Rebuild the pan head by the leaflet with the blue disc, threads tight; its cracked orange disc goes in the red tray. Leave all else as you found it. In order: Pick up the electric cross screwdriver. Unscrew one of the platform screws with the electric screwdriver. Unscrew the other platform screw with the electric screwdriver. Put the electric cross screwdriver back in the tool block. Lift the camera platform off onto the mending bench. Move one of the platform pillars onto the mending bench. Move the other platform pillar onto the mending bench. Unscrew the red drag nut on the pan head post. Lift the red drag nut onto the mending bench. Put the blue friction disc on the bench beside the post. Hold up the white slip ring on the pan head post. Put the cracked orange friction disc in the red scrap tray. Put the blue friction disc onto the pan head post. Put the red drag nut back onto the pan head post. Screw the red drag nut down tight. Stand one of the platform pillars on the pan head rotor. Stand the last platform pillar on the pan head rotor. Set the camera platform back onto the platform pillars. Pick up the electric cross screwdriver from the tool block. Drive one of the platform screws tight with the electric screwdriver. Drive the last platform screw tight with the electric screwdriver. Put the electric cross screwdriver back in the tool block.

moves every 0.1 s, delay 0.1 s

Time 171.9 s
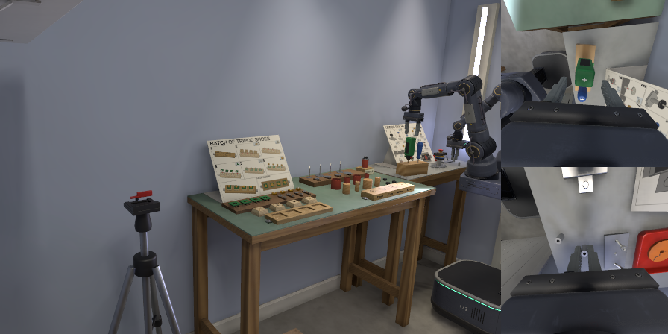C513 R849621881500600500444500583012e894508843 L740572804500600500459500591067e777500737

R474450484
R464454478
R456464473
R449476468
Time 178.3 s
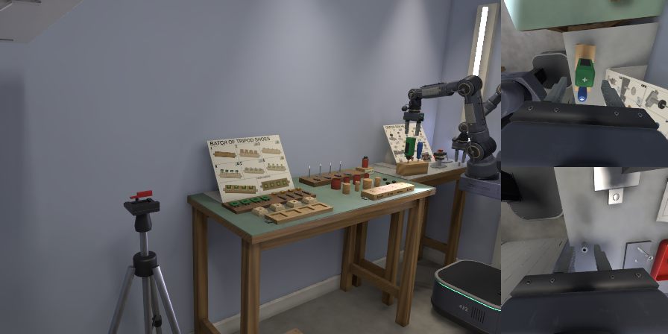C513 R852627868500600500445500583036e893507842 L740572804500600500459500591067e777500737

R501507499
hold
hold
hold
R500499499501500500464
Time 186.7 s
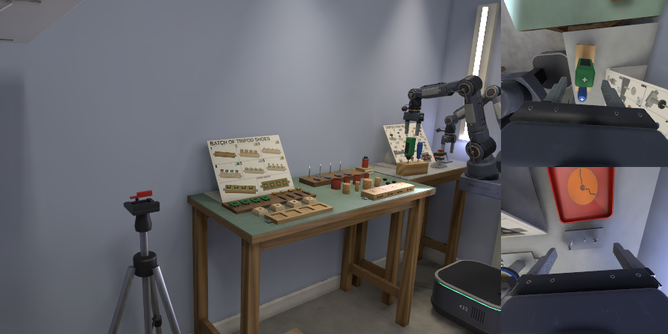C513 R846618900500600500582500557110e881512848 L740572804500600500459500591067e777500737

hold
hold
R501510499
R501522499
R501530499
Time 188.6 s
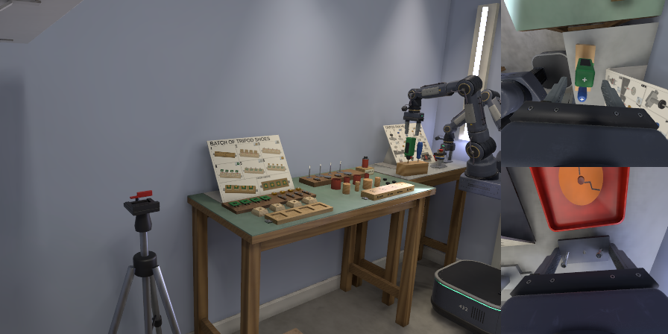C513 R846632900500600500582500557091e877518854 L740572804500600500459500591067e777500737

R500488499
R500476499
R499465498
R496460495
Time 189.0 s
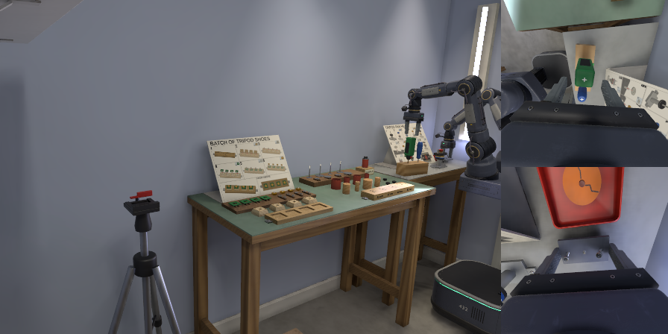C513 R846624900500600500582500557091e879514851 L740572804500600500459500591067e777500737

R486458485
R476459474
R468459466
R465460463
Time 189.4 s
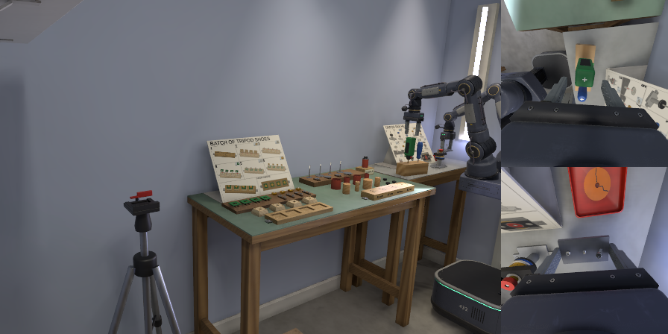C513 R837607891500600500582500557091e881507841 L740572804500600500459500591067e777500737

R462464460
R461469459
R460474458500499501500
R464480462
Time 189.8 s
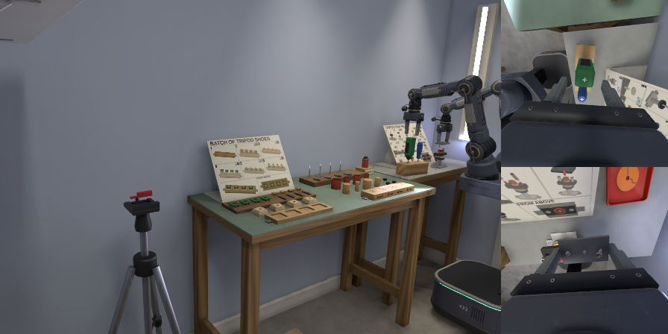C513 R821594874500600500582499557091e879503833 L740572804500600500459500591067e777500737

R472486470
R481491479
R492496490
hold
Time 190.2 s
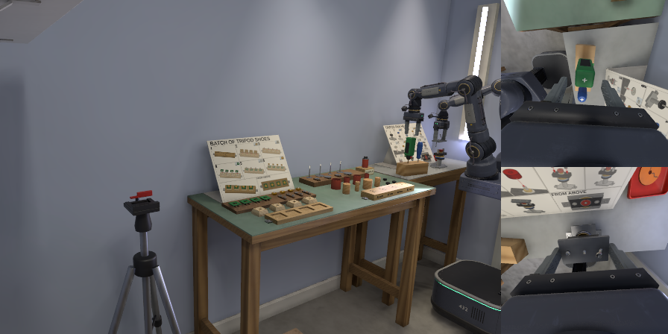C513 R812590865500600500582500558091e876502830 L739572804500600500459500591067e777500737

hold
hold
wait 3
R501498500501500502500
R501496499503500505500
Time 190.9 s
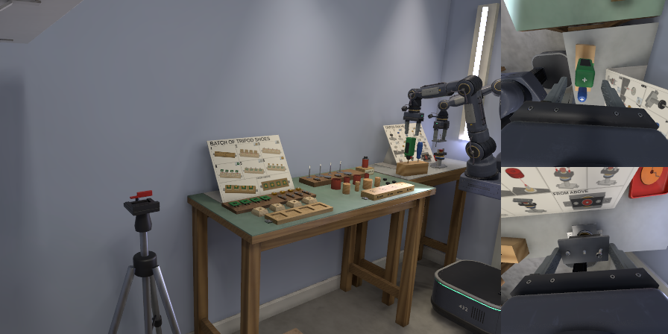C513 R812590865499600501582500558091e876502830 L740572804500600500459500591067e777500737

R501494499505500509500
R501493499507500512500
R501492500507500513500
R501492499506500512500
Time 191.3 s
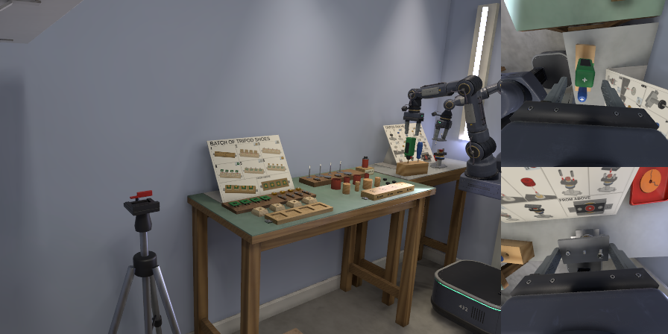C513 R812588865484598509581508558091e885499826 L740572804500600500459500591067e777500737

R501494499505500509500
R501496499503500506500
hold
hold
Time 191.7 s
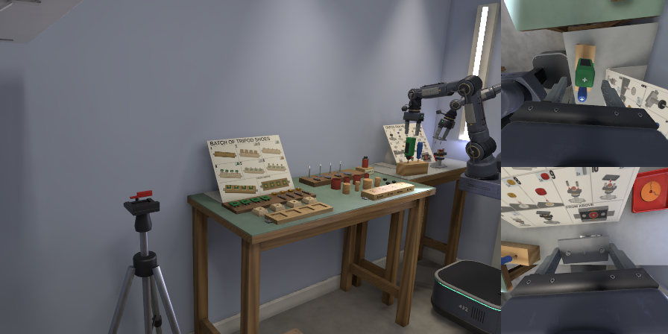C513 R812586865475596514580513559091e891498824 L740572804500600500459500591067e777500737

R501501500499500498500
R501502500497500495500
R501504499495500491500
R500505499494500488500
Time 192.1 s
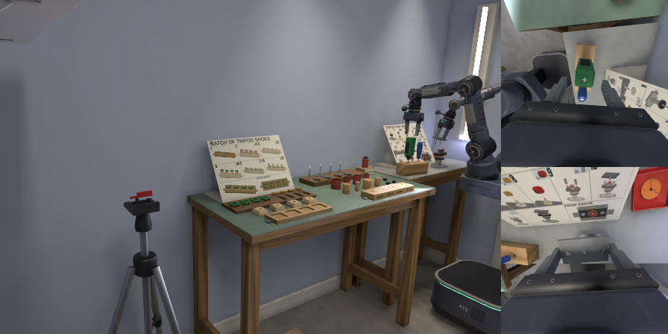C513 R812587865481598510581510558091e887499826 L740572804500600500459500591067e777500737

R500506499494500487500
R500506500494500488500
R501504499495500491500
R501502499497500494500
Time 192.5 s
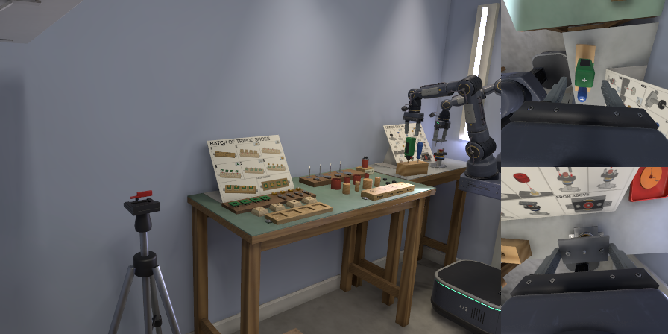C513 R812590865498600501582501558091e877502829 L739572804500600500459500591067e777500737

hold
hold
R502499500
hold
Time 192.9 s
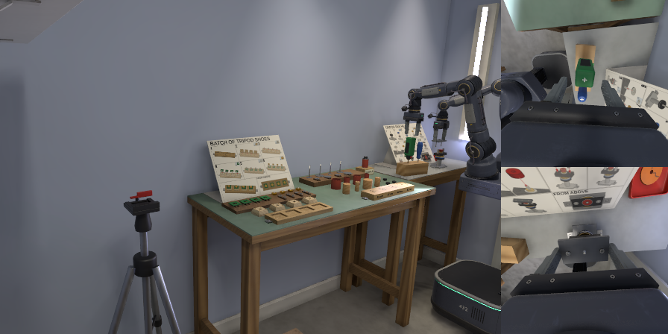C513 R812590865500600501582500558091e876502830 L740572804500600500459500591067e777500737

hold
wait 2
R501499499499500500500
hold
R500499499500500500500
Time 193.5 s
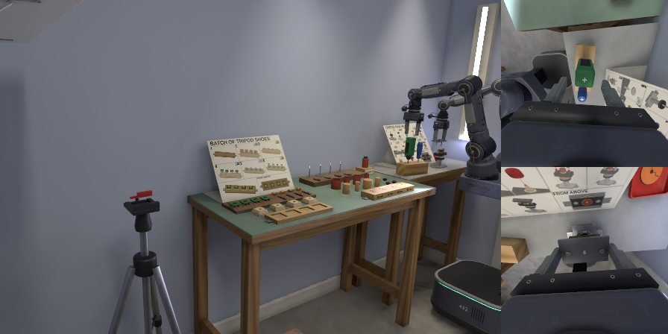C513 R812590865500600500582500558091e876502830 L740572804500600500459500591067e777500737

hold
R501499500
hold
R503500498 L501502500
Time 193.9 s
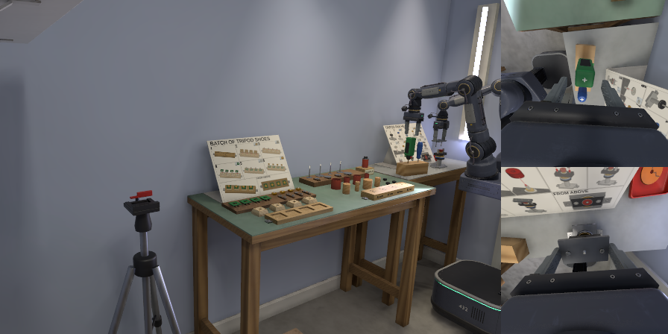C513 R812590865500600500582500558091e876502830 L740572804500600500459500591067e777500737

R506501491500499500500 L502510500
R508503487 L502521499
R507505489 L502531499
R504506494500499500500 L501536499
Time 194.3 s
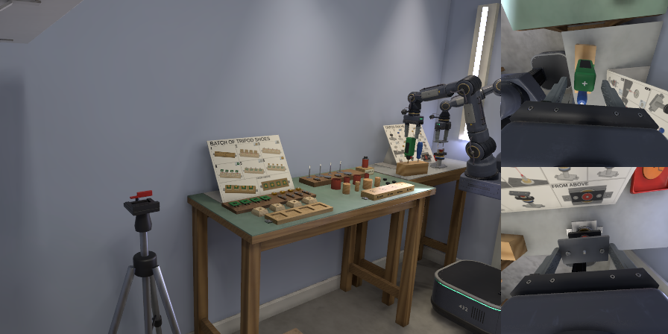C513 R814592861500600500581500558091e878501829 L740580804500600500459500591067e776500738

R502507498 L501537500
R501508499 L501533499
R501510499 L501524499
R501512499 L501514499
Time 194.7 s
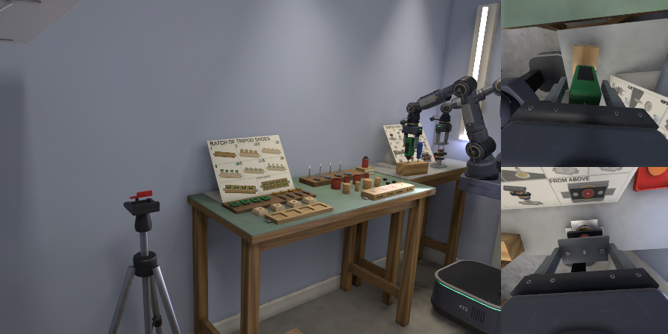C513 R814595861500600500581500559091e877501829 L740593804501600499459501591067e774501742

R501514500 L501506499
R501513500
R501511499
R501508499
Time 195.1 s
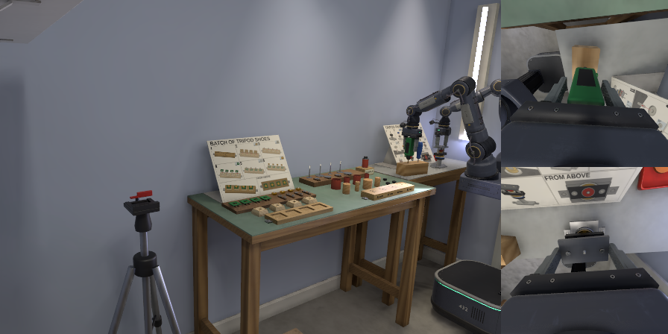C513 R814601861500600500581500559091e875502831 L740596804500600500459500591067e773501743

hold
hold
R501500499500500500513 L501500500500501500463
hold
hold
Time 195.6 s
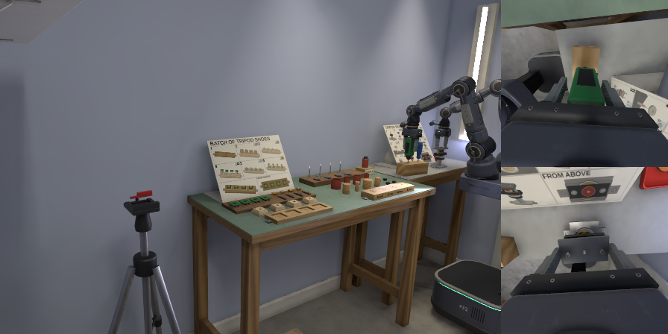C513 R814602861500600500581500559091e874503831 L740596804500600500459500591067e773501743

hold
hold
hold
hold
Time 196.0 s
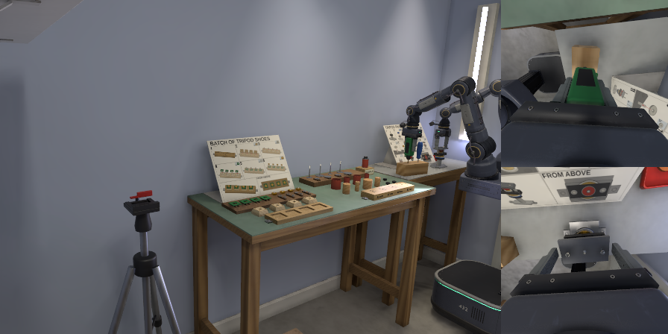C513 R814602861500600500581500559104e874503831 L740596804500600500460500591042e773501743

hold
L501498499
R501492500 L501491499
R502481500 L501481499
R504476502501494503500 L501466499
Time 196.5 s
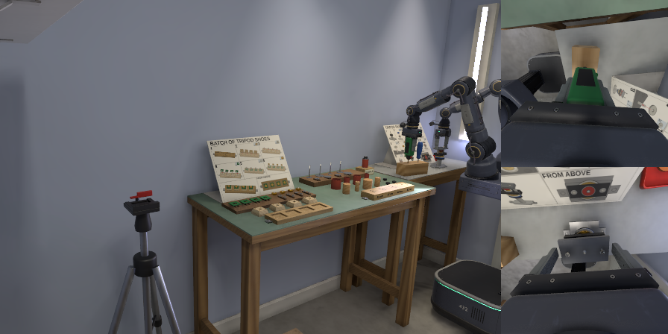C513 R814600861501600500581500559104e876502830 L740594804501600500460500591042e774501742

R506479504501486507500 L501454500
R508483506501479510500 L505450505500499501500
R510484508502473512500 L510452513
R511485508503470513500 L519459525500498500500
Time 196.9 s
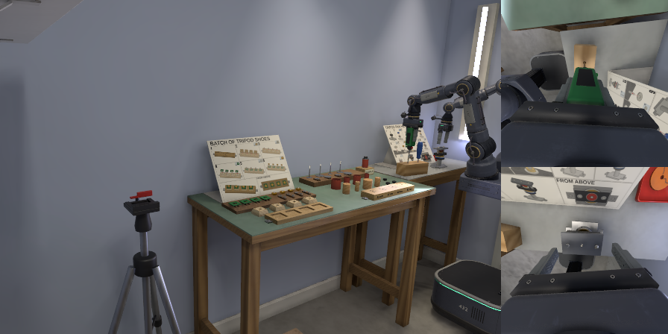C513 R816593862492600500569505572104e884501829 L740579805500600500459500591042e776500738

R512485508502469514500 L526464535500498500500
R512485508502469514500 L532469541500497500500
R513485508503469514500 L535471542500497500500e503500530
R512485507503470514500 L539476539500497500500
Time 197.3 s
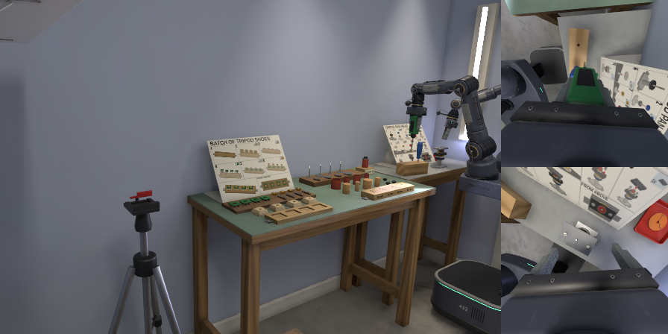C513 R821586867471596495525512596104e899500828 L751562820500600499456500590042e776500748

R512485506502470513500 L543481538501497500500
R512485506502470513500 L546489535501497500500
R512485506503469514500 L549494533500497500500
R512485505503470514500 L553499531500497500500
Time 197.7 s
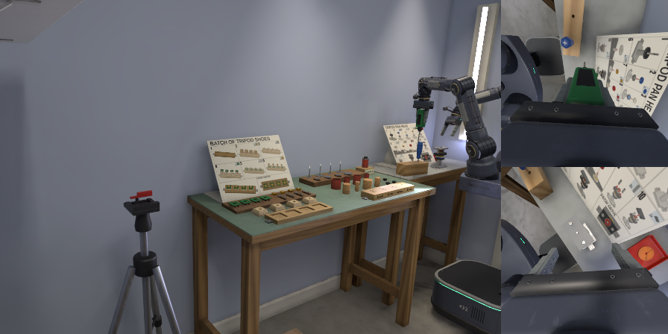C513 R826580870458589483481510598104e904501828 L769556836500600500452500588042e780500760

R512486505502473512500 L554501529501497500500
R510489503502478509500 L555503528501497500500
R507493502501485506500 L554503528500497499500
R503496500501492504500 L553503527500497499500
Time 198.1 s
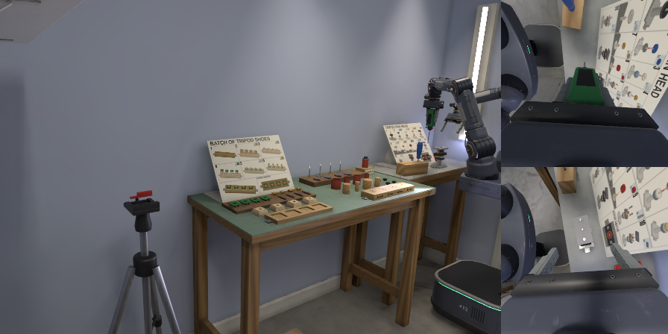C513 R830575872453583469447501585104e904502831 L791557849499600500448500585042e786502772

L554503528
R496498495498499503500 L550502525501498500500
R490497490494500507500 L546502523501497500500
R482495484491500513500 L536501518
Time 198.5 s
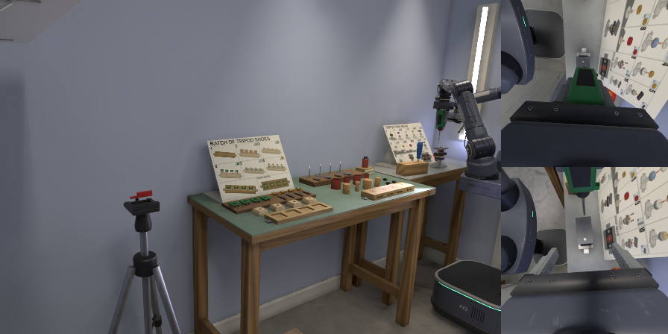C513 R830574871451580466443500582104e904503832 L813559860500600500445500584042e797507785

R477493480488501518500 L525501512500499500500
R479493481489500517500 L512500505
R484494485492500512500 L505499501
R491496491496500507500 L500498499
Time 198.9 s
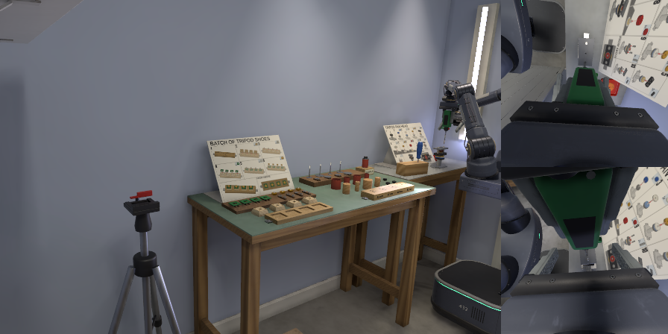C513 R822572865435561455443500582104e905504835 L822560865500600500444500583042e801510790

R496498495498500503500
hold
R500499499
hold
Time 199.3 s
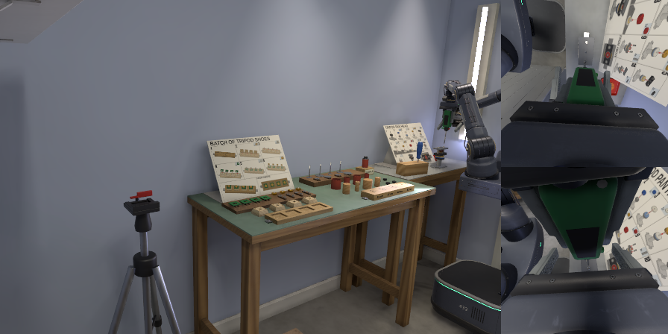C513 R820571863433557453443500582104e905504835 L822560865500600500444500583042e801510790

hold
hold
R498499498 L498498497
R498499497
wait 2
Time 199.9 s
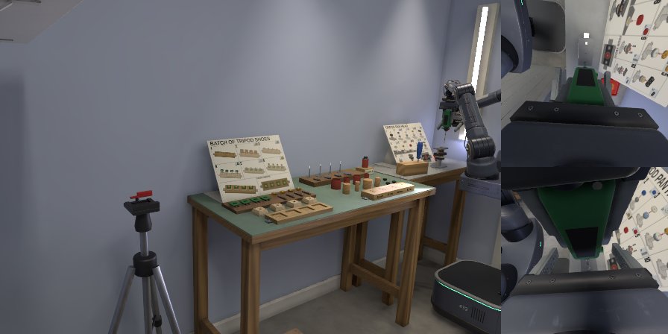C513 R820571863433557453443500582104e905504835 L821560865500600500444500583042e801509790

hold
R499498497
R499497496
hold
R499499498
hold
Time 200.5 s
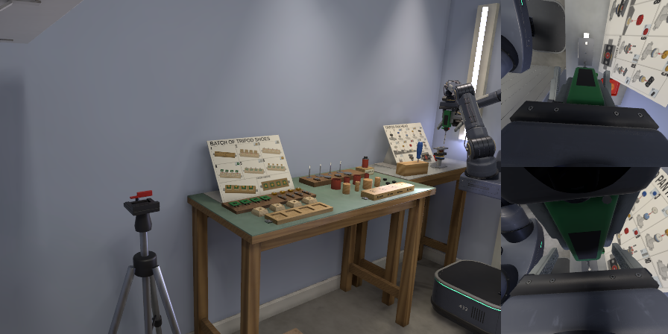C513 R820571862433557453443500582104e905504835 L821560865500600500444500583042e801509790

hold
R500499498500500500460
R500499498500500500460
R500499498500500500460
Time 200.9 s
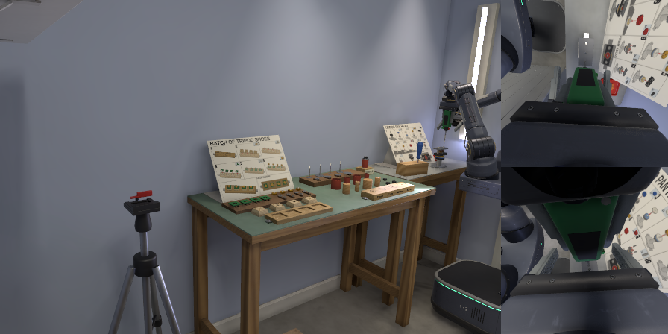C513 R819571862433557453443500582097e905504835 L821560865500600500444500583042e801509790

R500499498500500500460
R500499498500500500471
hold
hold
